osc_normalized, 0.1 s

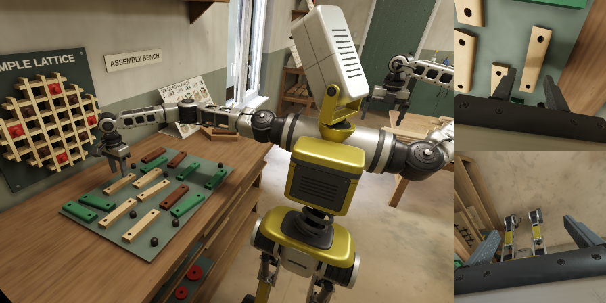R 377 -141 295, 0 0 -100, 0 -100 0, 110. L -180 715 79, 1 0 -100, 0 100 0, 48. Base. Camera -691 -13 632, 78 39 -49, 46 -88 3

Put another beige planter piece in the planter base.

[0.000, 0.000, 0.000, 0.000, 0.000, 0.000, -1.00, -0.015, 0.004, 0.001, 0.000, 0.000, 0.000, 0.13, 0.000, 0.000, 0.000]
